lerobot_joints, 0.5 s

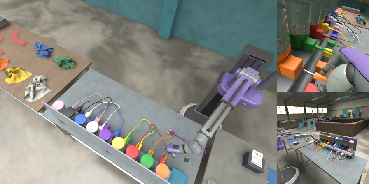R joints 11 84 270 -38 -57 100, 887 -257 156, 44 0 -90, 1 -100 1, 0, tips 16 38 121, 16 63 122, 7 32 69, -8 29 63, -17 31 56. Torso joints 704. Base. Camera 1222 -362 1309, -50 -26 -83, -54 84 6
{"j1.pos": 11.3, "j2.pos": 84.4, "j3.pos": 270.1, "j4.pos": -38.1, "j5.pos": -57.4, "j6.pos": 100.1, "grip.pos": 0, "thumb_x.pos": 16.3, "thumb_y.pos": 38.2, "thumb_z.pos": 121.1, "index_x.pos": 16.1, "index_y.pos": 62.7, "index_z.pos": 122.2, "middle_x.pos": 7.4, "middle_y.pos": 32.0, "middle_z.pos": 69.4, "ring_x.pos": -7.8, "ring_y.pos": 28.6, "ring_z.pos": 63.5, "little_x.pos": -17.0, "little_y.pos": 30.9, "little_z.pos": 55.8, "t1.pos": 703.6, "forward.pos": 0.0, "left.pos": 0.0, "turn_left.pos": 0.0}

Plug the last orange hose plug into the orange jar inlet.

{"j1.pos": 10.9, "j2.pos": 84.6, "j3.pos": 286.3, "j4.pos": -37.9, "j5.pos": -58.9, "j6.pos": 99.3, "grip.pos": 0, "thumb_x.pos": 18.8, "thumb_y.pos": 51.0, "thumb_z.pos": 115.9, "index_x.pos": 18.2, "index_y.pos": 48.2, "index_z.pos": 118.2, "middle_x.pos": 7.4, "middle_y.pos": 32.4, "middle_z.pos": 69.3, "ring_x.pos": -8.2, "ring_y.pos": 28.7, "ring_z.pos": 62.0, "little_x.pos": -16.2, "little_y.pos": 31.0, "little_z.pos": 56.3, "t1.pos": 703.6, "forward.pos": 0.1, "left.pos": 0.0, "turn_left.pos": 0.0}
